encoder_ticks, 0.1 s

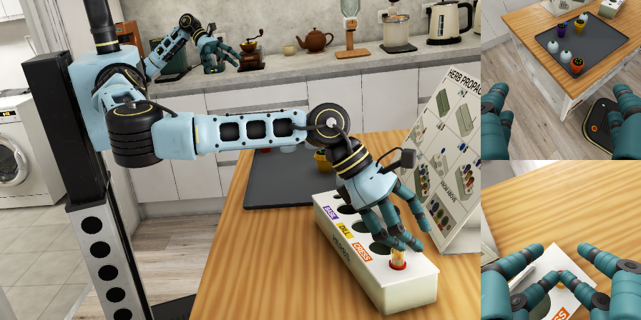R joints 32 86 -36 77 63 -58 134, 487 -687 987, 40 -44 -81, -73 -68 1, 36, tips 19 -26 131, 19 26 131, -19 6 131, -19 -9 131. L joints -10 66 40 117 -67 89 -124, 404 323 1139, 36 -66 -66, -86 -51 3, 112, tips 19 66 131, 19 -66 131, -19 -66 131, -19 66 131. Torso joints 718. Camera 161 -1163 1385, 15 91 -39, 96 -22 -15
2417,3028,1634,2921,2767,1391,3574,36,19,-26,131,19,26,131,-19,6,131,-19,-9,131,1938,2803,2507,3378,1291,3060,632,112,19,66,131,19,-66,131,-19,-66,131,-19,66,131,718

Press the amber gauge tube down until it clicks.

2417,3043,1637,2939,2777,1386,3582,36,19,-26,131,19,26,131,-19,10,131,-19,-6,130,1939,2804,2508,3378,1292,3061,633,112,19,66,131,19,-66,131,-19,-66,131,-19,66,131,717
